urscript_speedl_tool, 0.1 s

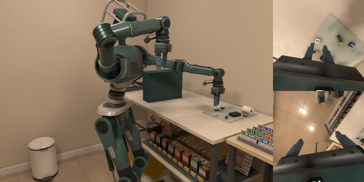R 122 165 1122, 0 100 0, 35 0 94, 110. L 534 471 1481, 0 100 -1, 63 0 78, 30. Base. Camera 562, 0 24 97, 100 2 0

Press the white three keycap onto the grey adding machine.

speedl(in_tool([0.000, 0.000, 0.000, 0.00, 0.00, 0.00]), a=5) # right
rq_move(0) # right
speedl(in_tool([-0.011, -0.006, 0.065, 0.00, 0.00, 0.18]), a=5) # left
rq_move(186) # left
set_base([0.000, 0.000, 0.00])
